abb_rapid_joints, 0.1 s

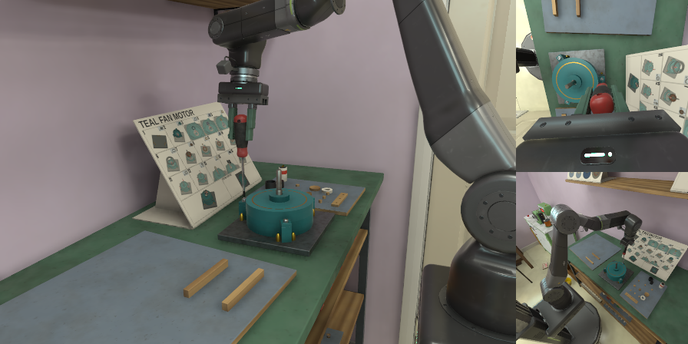R joints 16 37 61 11 84 -107, 591 -174 228, 1 19 -98, 100 0 1, 33. Torso joints 454. Base. Camera 187 648 403, 39 -88 -28, -92 -40 -3
MoveAbsJ [15.7,36.6,61.4,10.6,84.2,-107.0], vmax, fine, tool0;
g_MoveTo 32.9;
Set_torso [454.1];
Set_base [0.0,0.0,0.0];

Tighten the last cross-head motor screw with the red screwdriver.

MoveAbsJ [15.6,37.1,60.9,10.4,85.2,-111.8], vmax, fine, tool0;
g_MoveTo 23.0;
Set_base [-0.1,0.0,0.0];
